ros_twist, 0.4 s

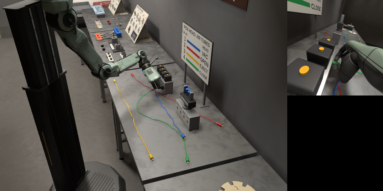R 430 442 922, 40 10 -91, 57 -81 16, 3, tips 20 39 129, 25 69 132, 8 54 75, -14 51 67. Base. Camera 956 -1050 1862, -34 78 -53, 92 38 -4

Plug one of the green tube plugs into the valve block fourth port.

twist: {linear: {x: -0.008, y: -0.008, z: 0.021}, angular: {x: 0.00, y: 0.00, z: 0.00}}
gripper: {position: 0.009}
thumb: {thumb_x: 0.003, thumb_y: -0.017, thumb_z: -0.001}
index: {index_x: -0.004, index_y: 0.018, index_z: -0.001}
middle: {middle_x: 0.000, middle_y: -0.001, middle_z: 0.005}
ring: {ring_x: 0.000, ring_y: -0.001, ring_z: 0.004}
cmd_vel: {linear: {x: 0.000, y: 0.000}, angular: {z: 0.000}}
